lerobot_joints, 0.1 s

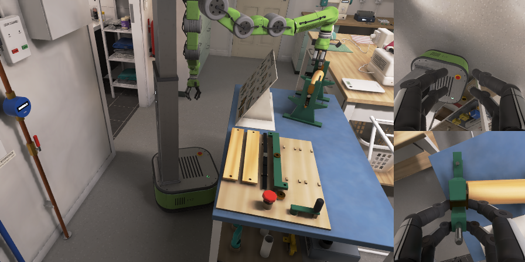R joints -2 57 20 25 133 127 -92, 706 -184 1054, 2 -2 -100, -67 -74 1, 21, tips 18 -19 145, 18 19 146, -18 5 140, -18 -5 141. L joints 74 -7 2 67 155 87 -88, 135 389 603, -6 -20 -98, 98 19 -10, 40, tips 18 28 147, 18 -27 147, -18 -27 147, -18 27 147. Torso joints 780. Base. Camera -276 -1438 1574, 20 80 -56, 97 -22 3
{"right_j1.pos": -1.8, "right_j2.pos": 57.3, "right_j3.pos": 20.2, "right_j4.pos": 25.3, "right_j5.pos": 133.4, "right_j6.pos": 127.1, "right_j7.pos": -91.6, "right_grip.pos": 17, "right_thumb_x.pos": 18.4, "right_thumb_y.pos": -18.7, "right_thumb_z.pos": 145.3, "right_index_x.pos": 18.4, "right_index_y.pos": 18.6, "right_index_z.pos": 145.9, "right_middle_x.pos": -18.4, "right_middle_y.pos": 4.6, "right_middle_z.pos": 140.4, "right_ring_x.pos": -18.4, "right_ring_y.pos": -4.8, "right_ring_z.pos": 140.6, "left_j1.pos": 74.4, "left_j2.pos": -6.9, "left_j3.pos": 1.6, "left_j4.pos": 66.5, "left_j5.pos": 154.6, "left_j6.pos": 86.9, "left_j7.pos": -88.3, "left_grip.pos": 31, "left_thumb_x.pos": 18.4, "left_thumb_y.pos": 28.2, "left_thumb_z.pos": 146.8, "left_index_x.pos": 18.4, "left_index_y.pos": -27.4, "left_index_z.pos": 146.8, "left_middle_x.pos": -18.4, "left_middle_y.pos": -27.4, "left_middle_z.pos": 146.8, "left_ring_x.pos": -18.4, "left_ring_y.pos": 27.4, "left_ring_z.pos": 146.8, "t1.pos": 780.1, "forward.pos": 0.0, "left.pos": 0.0, "turn_left.pos": 0.0}

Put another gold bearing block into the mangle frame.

{"right_j1.pos": -1.7, "right_j2.pos": 57.3, "right_j3.pos": 20.2, "right_j4.pos": 25.3, "right_j5.pos": 133.3, "right_j6.pos": 127.2, "right_j7.pos": -91.6, "right_grip.pos": 12, "right_thumb_x.pos": 18.4, "right_thumb_y.pos": -19.7, "right_thumb_z.pos": 145.3, "right_index_x.pos": 18.4, "right_index_y.pos": 19.6, "right_index_z.pos": 145.9, "right_middle_x.pos": -18.4, "right_middle_y.pos": 5.6, "right_middle_z.pos": 140.4, "right_ring_x.pos": -18.4, "right_ring_y.pos": -5.8, "right_ring_z.pos": 140.6, "left_j1.pos": 74.3, "left_j2.pos": -7.0, "left_j3.pos": 1.6, "left_j4.pos": 66.6, "left_j5.pos": 154.6, "left_j6.pos": 86.9, "left_j7.pos": -88.3, "left_grip.pos": 32, "left_thumb_x.pos": 18.4, "left_thumb_y.pos": 28.6, "left_thumb_z.pos": 146.9, "left_index_x.pos": 18.4, "left_index_y.pos": -27.7, "left_index_z.pos": 146.9, "left_middle_x.pos": -18.4, "left_middle_y.pos": -27.7, "left_middle_z.pos": 146.9, "left_ring_x.pos": -18.4, "left_ring_y.pos": 27.7, "left_ring_z.pos": 146.9, "t1.pos": 780.1, "forward.pos": 0.0, "left.pos": 0.0, "turn_left.pos": 0.0}
